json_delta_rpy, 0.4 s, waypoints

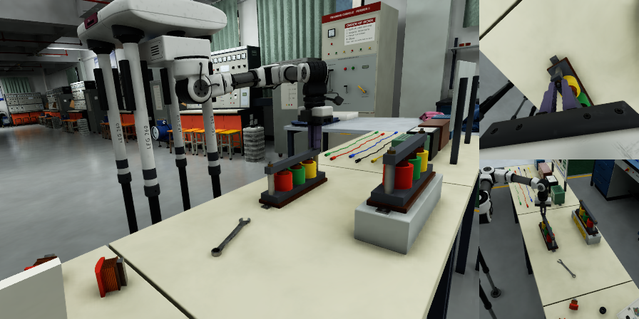R 629 174 125, 0 0 -100, 95 -31 0, 11. Base. Camera 1083 -609 312, -70 67 -25, 71 70 -7

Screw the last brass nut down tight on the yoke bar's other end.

{"arm": {"position": {"x": -1.3, "y": 2.8, "z": -0.1}, "rotation": {"roll": 0.0, "pitch": 0.0, "yaw": -52.0}, "grip": 0.00}}
